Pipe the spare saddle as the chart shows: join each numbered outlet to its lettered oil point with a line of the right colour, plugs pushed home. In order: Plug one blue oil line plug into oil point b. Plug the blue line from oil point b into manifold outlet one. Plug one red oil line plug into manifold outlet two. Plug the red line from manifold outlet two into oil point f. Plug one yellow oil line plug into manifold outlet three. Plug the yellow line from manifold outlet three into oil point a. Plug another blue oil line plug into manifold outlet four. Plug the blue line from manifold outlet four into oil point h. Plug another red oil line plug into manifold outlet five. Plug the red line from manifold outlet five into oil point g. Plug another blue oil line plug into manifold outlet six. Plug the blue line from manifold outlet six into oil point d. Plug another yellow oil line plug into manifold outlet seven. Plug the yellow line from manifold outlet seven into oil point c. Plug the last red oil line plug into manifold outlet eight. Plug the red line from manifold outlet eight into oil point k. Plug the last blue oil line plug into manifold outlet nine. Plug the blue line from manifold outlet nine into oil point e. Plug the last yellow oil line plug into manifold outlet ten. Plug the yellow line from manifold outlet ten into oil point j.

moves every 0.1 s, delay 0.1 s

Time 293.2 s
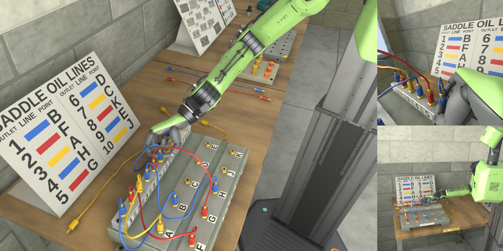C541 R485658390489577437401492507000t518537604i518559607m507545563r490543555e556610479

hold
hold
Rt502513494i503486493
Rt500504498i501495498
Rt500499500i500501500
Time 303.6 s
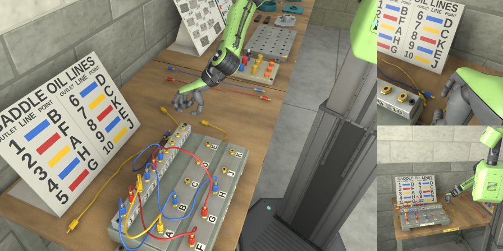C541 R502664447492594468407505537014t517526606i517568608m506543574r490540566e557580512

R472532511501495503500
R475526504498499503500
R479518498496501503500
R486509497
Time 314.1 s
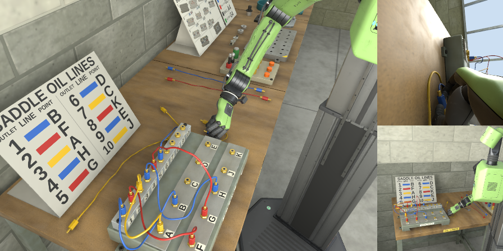C541 R522682444430571488516499401003t518534605i518559608m507544567r490541560e583595511

R502503503499493510500
R501503503500497505500
hold
hold
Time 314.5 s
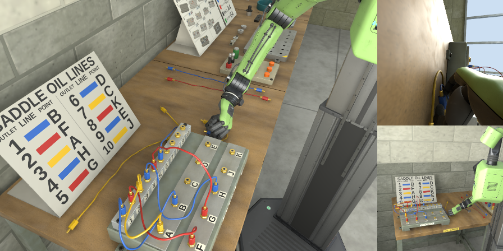C541 R522682444424562480525499403003t518534605i518560608m507544567r490541560e585596510

hold
hold
hold
hold
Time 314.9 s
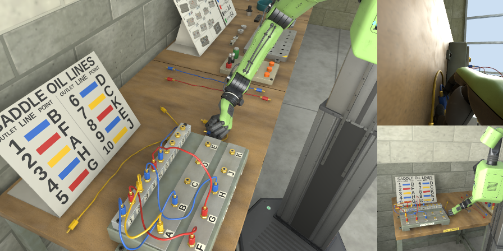C541 R522682444424562480525499403003t518534605i518560608m507544567r490541560e585596510

hold
hold
hold
hold
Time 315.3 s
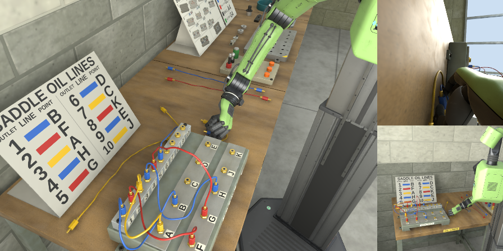C541 R522682444424562480525499403003t518534605i518560608m507544567r490541560e585596510

hold
hold
hold
hold
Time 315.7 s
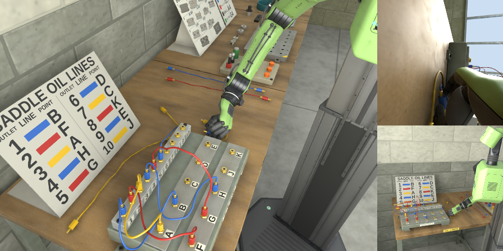C541 R522682444424562480525499403003t518534605i518560608m507544567r490541560e585596510

hold
hold
hold
hold
hold
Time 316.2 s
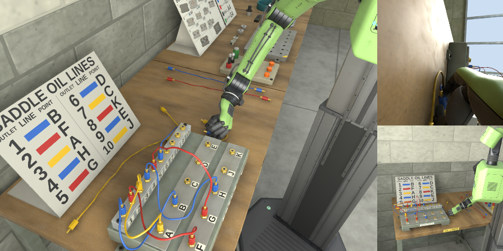C541 R522682444424561480525499403003t518534605i518560608m507544567r490541560e585596510

hold
hold
hold
hold
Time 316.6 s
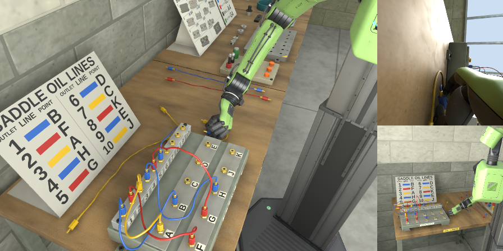C541 R522682444424561480525499403003t518534605i518560608m507544567r490541560e585596510

hold
hold
hold
hold
hold
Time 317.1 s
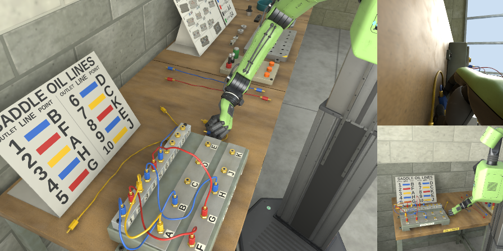C541 R522682444424561480525499403003t518534606i518560608m507544567r490541560e585596510

hold
hold
hold
hold
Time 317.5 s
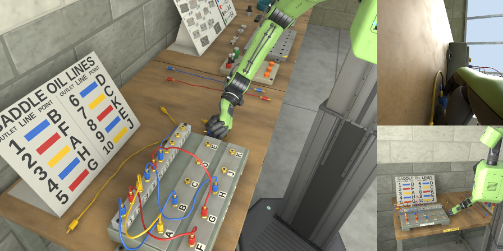C541 R522682444424561480525499403003t518534606i518560608m507544567r490541560e585596510

hold
hold
hold
hold
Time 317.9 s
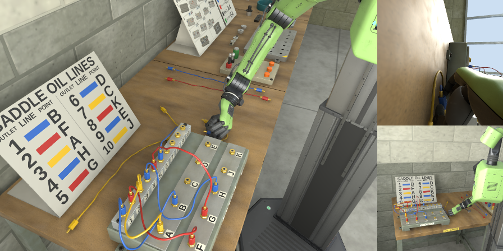C541 R522682444424561480525499403003t518534606i518560608m507544567r490541560e585596510

hold
hold
hold
hold
